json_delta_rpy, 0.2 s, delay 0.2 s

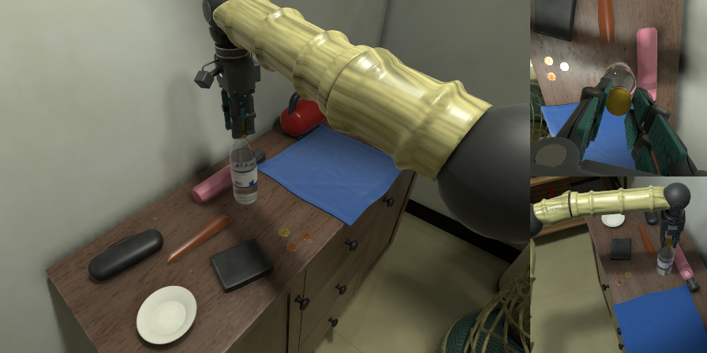R 423 -861 225, 0 -1 -100, -38 -93 1, 28. Camera 821 -407 587, -55 -53 -65, -67 74 -3

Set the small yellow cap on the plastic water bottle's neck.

{"arm": {"position": {"x": -1.1, "y": 0.4, "z": 6.6}, "rotation": {"roll": 0.1, "pitch": -0.1, "yaw": -2.2}, "grip": 0.39}}
